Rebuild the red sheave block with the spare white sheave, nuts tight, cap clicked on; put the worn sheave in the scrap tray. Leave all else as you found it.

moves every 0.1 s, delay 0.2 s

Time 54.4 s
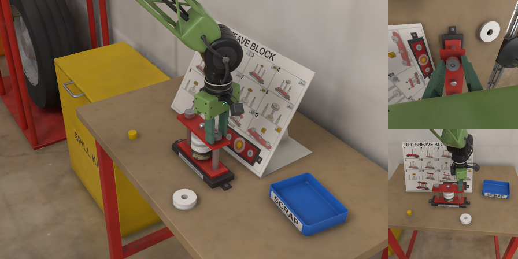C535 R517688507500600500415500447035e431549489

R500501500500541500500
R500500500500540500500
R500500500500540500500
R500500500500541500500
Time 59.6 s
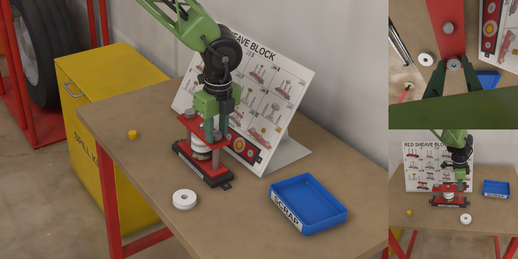C535 R517688507500600500586500551035e431549489

R500500500500540500500
R500500500500541500500
R500500500500541501500
R500500500500541501500
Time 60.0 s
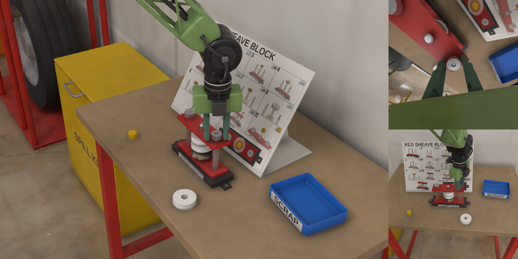C535 R517688507500600500599500485035e430549489

R501500500500541500500
R500500500500541500500
R500500500500540500500
R500500500500540500500
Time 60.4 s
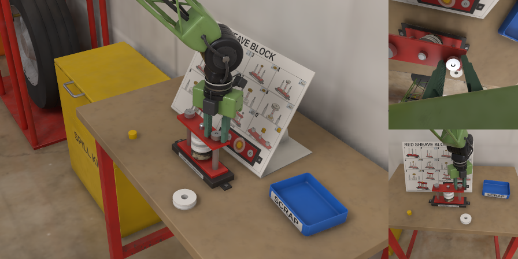C535 R517688507500600500578500437035e431549489

R500500500500541500500
R500500500500541500500
R500500500500541500500
R500500500500541500500
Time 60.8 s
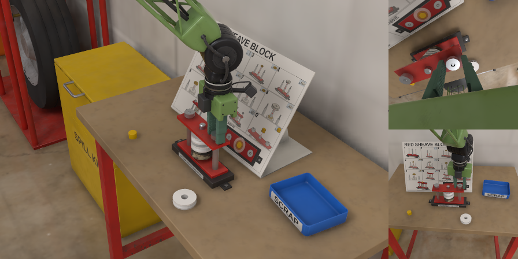C535 R517688507500600500521500402035e431549489

R500500500500540500500
R500500500500540500500
R500500500500541500500
R500500500500541500500
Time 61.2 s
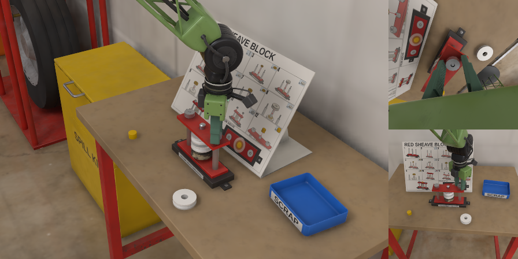C535 R517688507500600500468500405035e431549489

R500500500500541500500
R500500500500541500500
R500500500500540500500
R500500500500540500500
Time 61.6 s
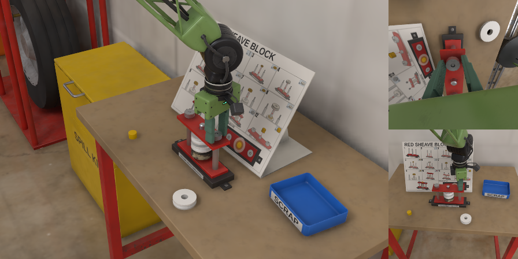C535 R517688507500600500415500447035e431549489

R500500500500541500500
R500500500500541500500
R500500500500541500500
R500500500500541500500
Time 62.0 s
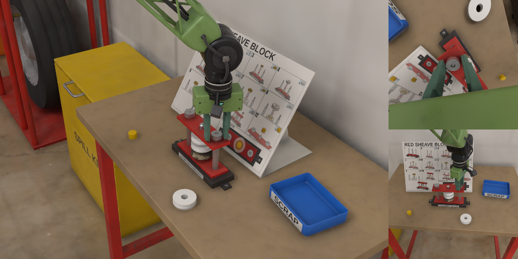C535 R517688507500600500400500497035e431549489

R500500500500535500465
R500500500500517500500
R500500500500496500500
R500500500500476500500
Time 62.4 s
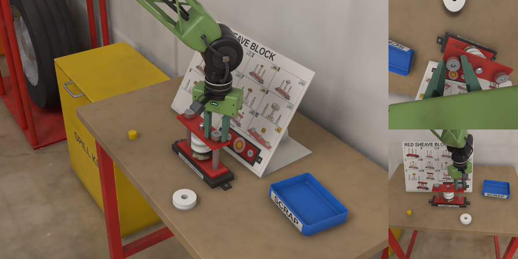C535 R517688507500600500409500542027e431549489

R500500500500463500500
R500499500500459500500
R500499500500458500500
R499499500500458500500
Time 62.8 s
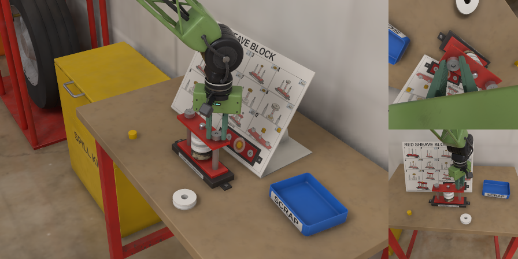C535 R517688507500600500400500497025e431549489

R499499500500458500500
R499499500500458500500
R499499500500458500500
R499499500500458500500
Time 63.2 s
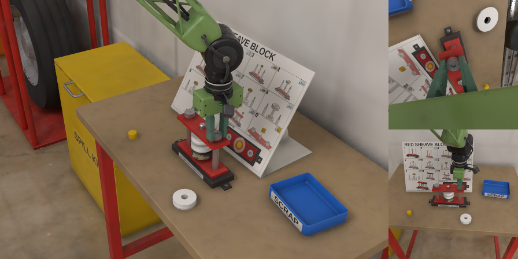C535 R517688507500600500421500439025e431549489

R499499500500458500500
R499499500500458500500
R499498500500458500500
R499498500500458500500
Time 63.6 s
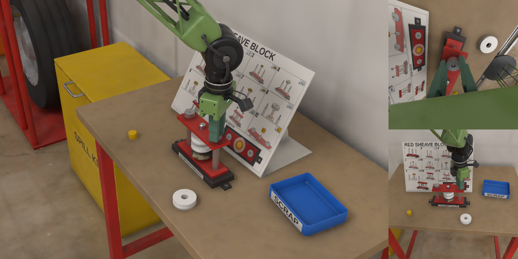C535 R517688507500600500472500404025e431549489

R499498500500458500500
R499498500500458500500
R499498499500458500500
R499498499500458500500
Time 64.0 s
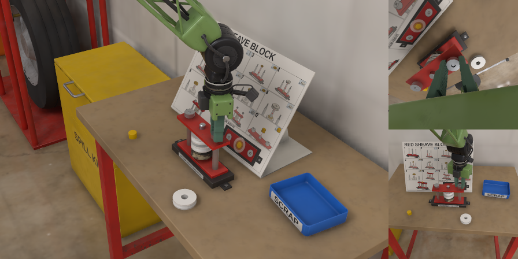C535 R517688507500600500540500409025e431549489

R499498499500458500500
R499498499500458500500
R499498499500458500500
R499498499500458500500
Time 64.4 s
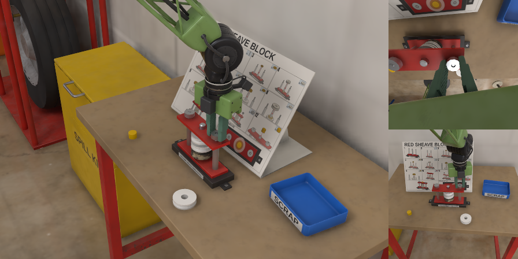C535 R517688508500600500582500443025e431549489

R499498499500458500500
R499497499500458500500
R499497499500458500500
R499497499500458500500
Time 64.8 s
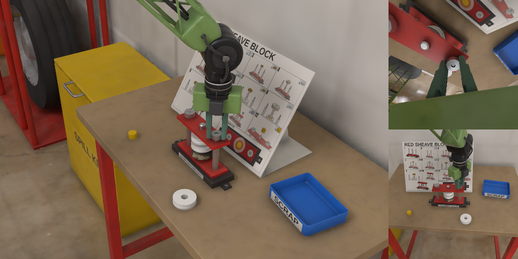C535 R517688508500600500600500502025e431549489

R499497499500458500500
R500497499500458500500
R500497499500458500500
R500497499500458500500
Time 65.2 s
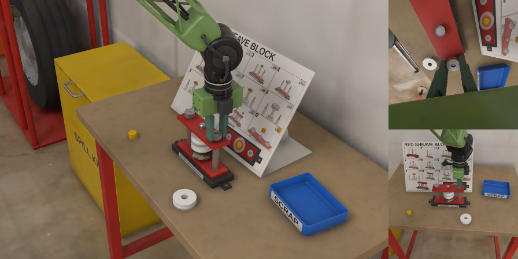C535 R517687508500600500575500566025e431549489

R500497499500458500500
R500497499500458500500
R500498499500459500500
R500500500500471500500
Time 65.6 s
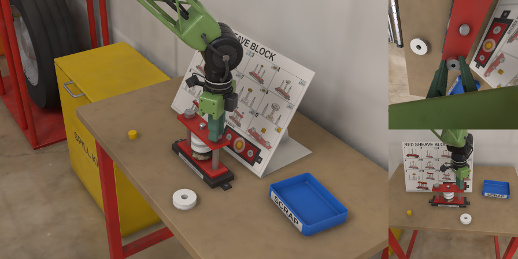C535 R517687507500600500522500597025e430549489

R500500500500487500500
R500500500
hold
hold
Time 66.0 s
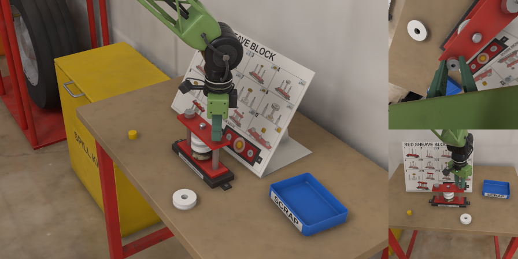C535 R517687507500600500503500600025e430549489

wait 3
R499500501
hold
hold
R500491500500505500500
R500482499500511500500
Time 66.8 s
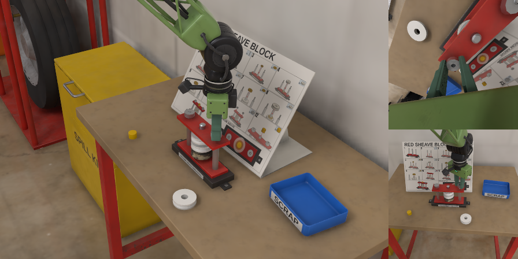C535 R517687507500600500504500600025e430549489

R500477496500522500500
R501480493500531500500
R502489487500536500500
R502499482500537500500
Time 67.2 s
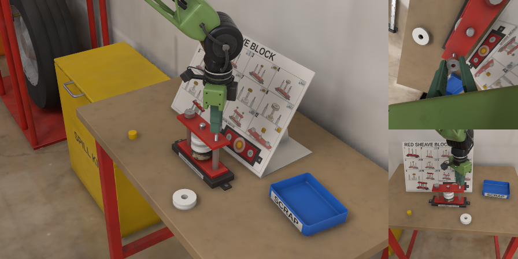C535 R517678505500600500540500592025e427545487

R502508480500538500500
R502513482500538500500
R502516483500537500500
R502518484500537500500
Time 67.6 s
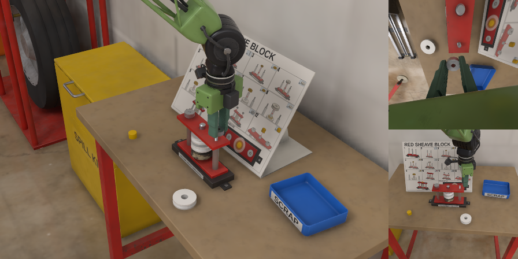C535 R518682497500600500583500556025e428545483

R501519486500537500500
R501519486500538500500
R502519486500538500500
R501519487500537500500
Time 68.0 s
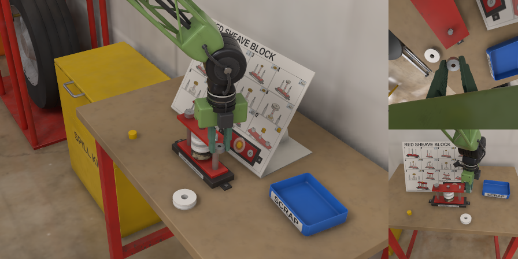C535 R518690491500600500600500504025e432549480

R501520489500537500500
R501520489500538500500
R501521488500538500500
R501521489500537500500
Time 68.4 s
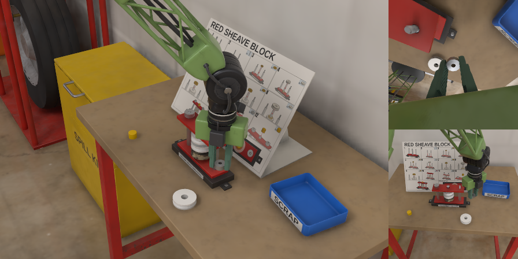C535 R519698486500600500587500450025e436554477

R501521490500537500500
R501521491500538500500
R501522492500538500500
R501522494500537500500
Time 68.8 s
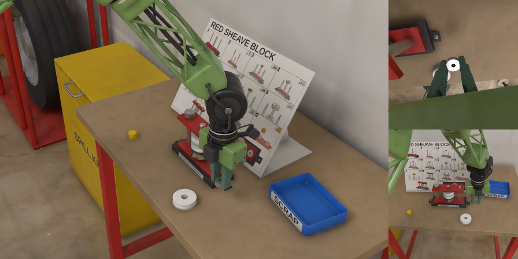C535 R519708482500600500547500412025e440559475

R501520496500531500500
R500517498500524500500
R500515499500514500500
R500511499
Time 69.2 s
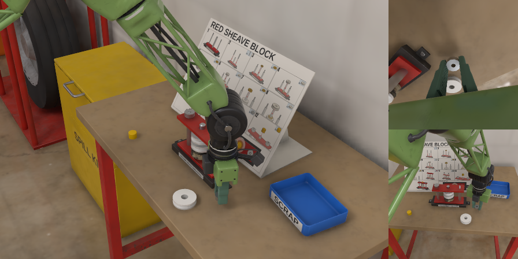C535 R519716480500600500507500400025e444564474

R500505500
R500502500
hold
hold
